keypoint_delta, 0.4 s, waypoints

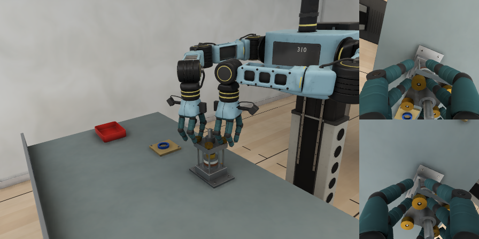R 20 387 817, 0 100 0, 54 0 84, 16, tips 19 -16 131, 19 16 131, -19 19 132, -19 -18 132. L 134 387 778, 0 100 0, -57 0 -82, 17, tips 19 18 130, 19 -15 130, -19 -19 131, -19 19 131. Base. Camera 530, -2 37 93, 100 6 0

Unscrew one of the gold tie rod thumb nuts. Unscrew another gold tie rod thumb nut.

R500499481534501502463501496t500500500i500500501m500494498r500505499 L502500518530499510471499488t500494498i500510496m500513496r500488496 B500500500
